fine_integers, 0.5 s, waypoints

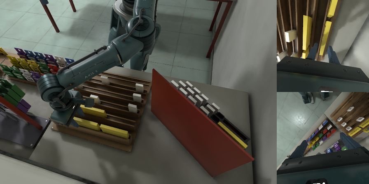R 416 26 374, 0 0 -100, 0 100 0, 110. L 564 412 113, -1 0 -100, 85 53 -1, 34. Base. Camera 548 776 695, -33 -44 -84, -76 65 -4
41588,2561,37443,8,31410,7,11000,56409,41224,11267,-15102,-27416,40,3411,0,0,0

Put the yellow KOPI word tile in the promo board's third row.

41590,2555,37444,8,31410,6,11000,56361,41220,10452,-15102,-27416,35,3411,4,-9,-1
